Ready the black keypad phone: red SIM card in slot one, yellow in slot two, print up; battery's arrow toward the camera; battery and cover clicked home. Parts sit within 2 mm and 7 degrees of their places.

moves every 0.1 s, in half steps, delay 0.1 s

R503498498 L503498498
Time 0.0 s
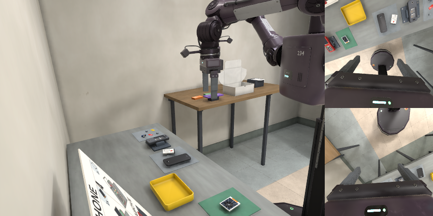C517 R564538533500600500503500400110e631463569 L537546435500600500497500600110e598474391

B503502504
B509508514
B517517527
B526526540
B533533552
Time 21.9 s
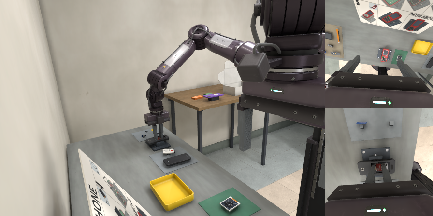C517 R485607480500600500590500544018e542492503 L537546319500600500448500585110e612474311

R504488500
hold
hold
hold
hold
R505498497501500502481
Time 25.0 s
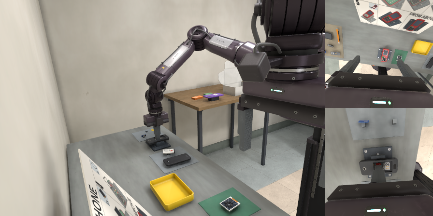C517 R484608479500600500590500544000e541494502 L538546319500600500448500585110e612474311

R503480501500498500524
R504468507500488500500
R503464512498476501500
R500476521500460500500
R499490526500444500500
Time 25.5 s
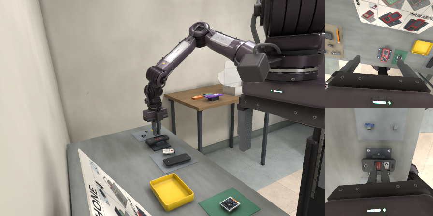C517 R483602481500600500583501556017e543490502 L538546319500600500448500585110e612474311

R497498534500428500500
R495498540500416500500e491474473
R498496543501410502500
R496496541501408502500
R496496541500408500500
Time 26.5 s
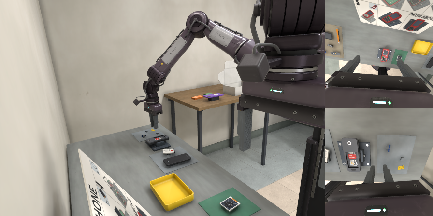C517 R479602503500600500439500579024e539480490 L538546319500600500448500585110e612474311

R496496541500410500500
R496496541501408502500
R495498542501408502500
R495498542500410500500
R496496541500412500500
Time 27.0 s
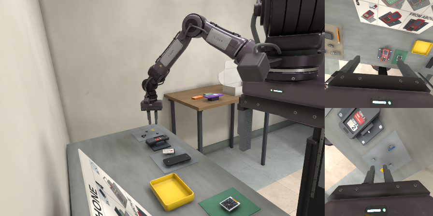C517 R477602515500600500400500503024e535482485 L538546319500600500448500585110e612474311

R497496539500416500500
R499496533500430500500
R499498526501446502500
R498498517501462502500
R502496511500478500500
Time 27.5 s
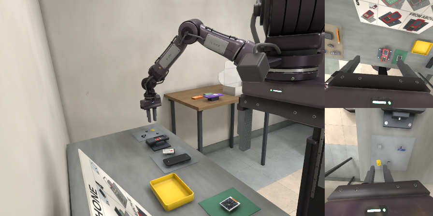C517 R476601524500600500420500440024e531486483 L538546319500600500448500585110e612474311

R502496503500490500500
R503498501
hold
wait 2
R502500499
R502508499
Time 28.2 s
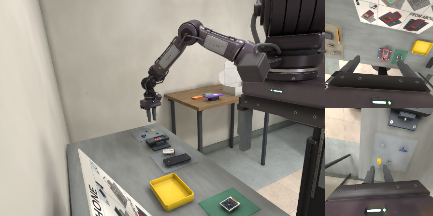C517 R475601525500600500424500435024e530488483 L538546319500600500448500585110e612474311

R502516499
R502524499
R502530499
R502532499
R503530501
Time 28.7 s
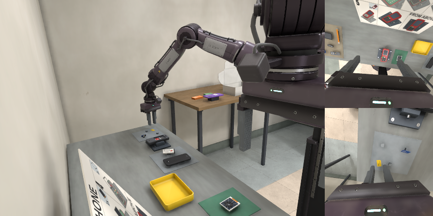C517 R475607525500600500424500435024e528492484 L538546319500600500448500585110e612474311

R503526498
R503522498
R503516501
R502510499
R503504498
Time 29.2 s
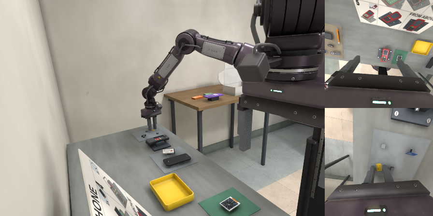C517 R475615526500600500424500435024e527497485 L538546319500600500448500585110e612474311

R504500500
R504500500500500500497
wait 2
R503500498500500500509
R503500498500500500497
hold
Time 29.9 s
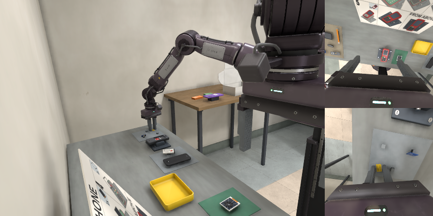C517 R475615525500600500424500435021e527498485 L538546319500600500448500585110e612474311

hold
hold
hold
R503500501500500500497
hold
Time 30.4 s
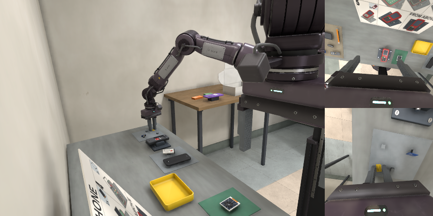C517 R475615525500600500424500435020e527498485 L538546319500600500448500585110e612474311

R503500501500500500497
hold
R504500500500500500497
hold
hold
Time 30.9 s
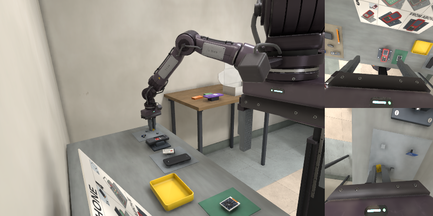C517 R475615525500600500424500435013e527498486 L538546319500600500448500585110e612474311

R504490500500502500496
R504478500500502500509
R503462501
R501444497500502500500
R505510497500500500500
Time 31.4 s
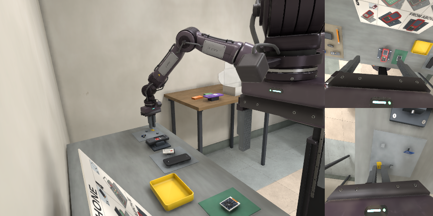C517 R475609526500600500424500435012e528494485 L537546319500600500448500585110e612474311

hold
R505518504
hold
hold
R506496499500500500512
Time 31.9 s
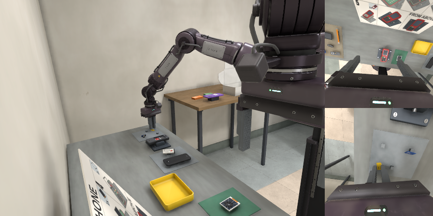C517 R475613526500600500424500435012e527496485 L537546319500600500448500585110e612474311

hold
R502498499
hold
hold
hold
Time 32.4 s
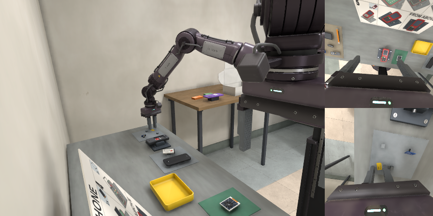C517 R475613525501600500424500435024e527496485 L538546319500600500448500585110e612474311

R503498498501500502500
R503500498
R502504499
R502508499
R502508499
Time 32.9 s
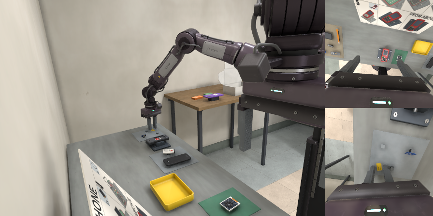C517 R475614525500600500424500435024e527496485 L538546319500600500448500585110e612474311

R504506500
R504504500
R503502498
hold
hold
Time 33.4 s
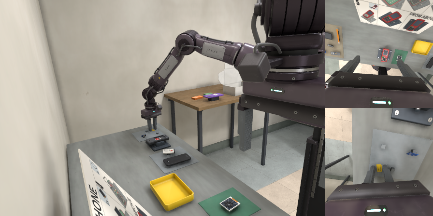C517 R475615525500600500424500435024e527497485 L538546319500600500448500585110e612474311

R503500498500500500497
hold
hold
R503500498500500500496
R503500498500500500509
R502500499500500500497
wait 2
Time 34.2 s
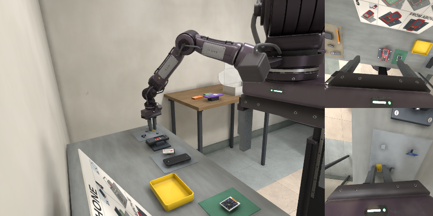C517 R475615525500600500424500435020e527497485 L538546319500600500448500585110e612474311

R502500499500500500496
R504500500
R504500500500500500497
hold
hold
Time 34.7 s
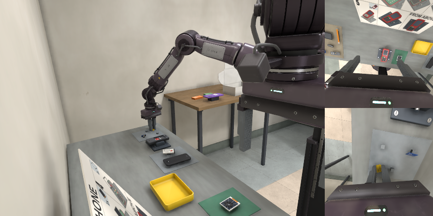C517 R475615525500600500424500435014e527498485 L538546319500600500448500585110e612474311

hold
R504498500
R504494500
R504490500
R503484501
R502476499
R503460498
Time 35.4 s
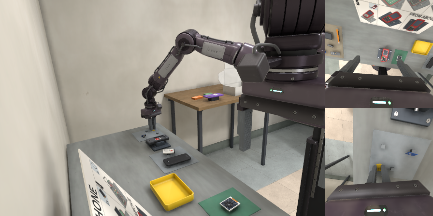C517 R475614525500600500424500435013e527496485 L538546319500600500448500585110e612474311

R503446498501504502500
R505450493500516500500
R508464486500528500500
R508480479500544500500
R510492473500560500500
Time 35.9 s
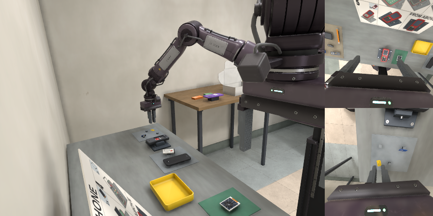C517 R476603524500600500417500444013e530487483 L538546319500600500448500585110e612474311

R510498466500574500500
R513498462500584500500
R513496460498588501500
R515496459498590501500
R515498459500590500500
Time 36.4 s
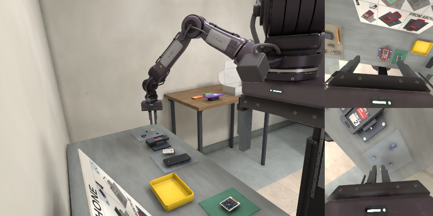C517 R478602515500600500401500514013e535482485 L538546319500600500448500585110e612474311

R513500460500590500500
R513498460500590500500
R515498459500590500500
R515498459500588500500
R513498460500588500500
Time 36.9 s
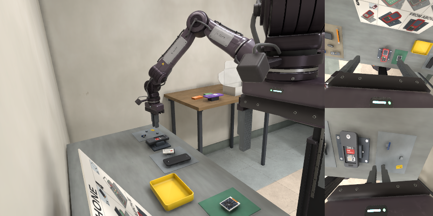C517 R481602503500600500447500585013e541480491 L538546319500600500448500585110e612474311

R513498460500590500500
R513498460500590500500
R513498460500590500500
R515498459500590500500
R514496461500588500500
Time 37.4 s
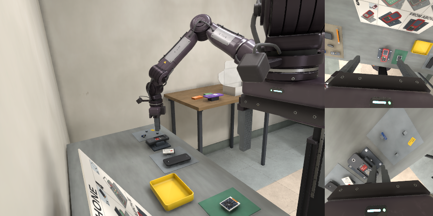C517 R485602492500600500530500596013e545483499 L538546319500600500448500585110e612474311

R514496464500582500500e500522516
R512498470500570500500e499516510
R509498476500556500500
R508498482498538501500
R507500489500522500500
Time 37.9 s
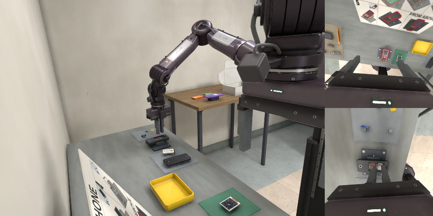C517 R487602483500600500585500552013e546488504 L538546319500600500448500585110e612474311

R505498497500510500500
hold
hold
hold
R503498501500498500511
R503498501500496500500
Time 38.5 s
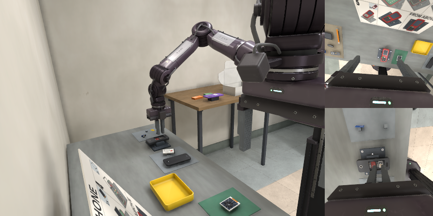C517 R488602482500600500590500543013e546490505 L538546319500600500448500585110e612474311

R501496506500486500500
R500496512500472500500
R498498520500456500500
R497498527500440500500
R494498534500426500500
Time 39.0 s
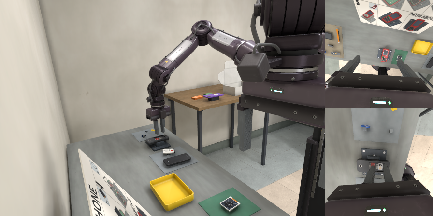C517 R487602484500600500579500562024e546488504 L538546319500600500448500585110e612474311

R492496537501416502500
R493496539501412502500
R491496540500410500500e484480468
R491496540500410500500e480484465
R491496540500410500500
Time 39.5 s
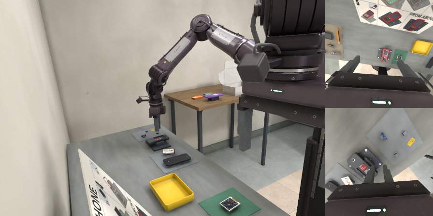C517 R484602495500600500511500599024e544482497 L538546319500600500448500585110e612474311

R493498539500410500500
R493498539500410500500
R491496540498410501500
R491496540498410501500
R493496539501410502500
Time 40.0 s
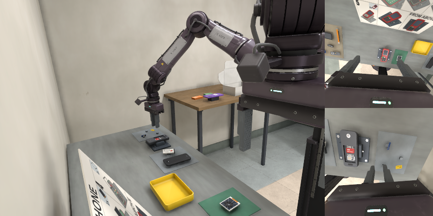C517 R480602506500600500431501573024e539480490 L538546319500600500448500585110e612474311

R493498539501410502500
R490496538500410500500
R491496540500410500500
R493498539500412500500
R493498536500418500500
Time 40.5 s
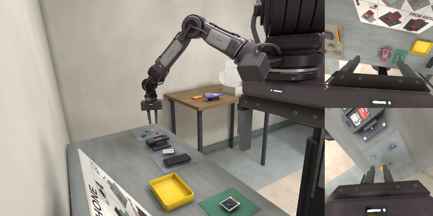C517 R477602517500600500400500494024e534483485 L538546319500600500448500585110e612474311

R494496529501430502500
R495496524499446503500
R497496515500464500500
R502498508500478500500
R502498503
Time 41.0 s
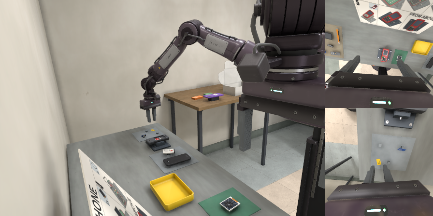C517 R475601525500600500421500439024e530487483 L538546319500600500448500585110e612474311

R503498501500498500500
hold
hold
hold
R504500500
R504506500501498502500
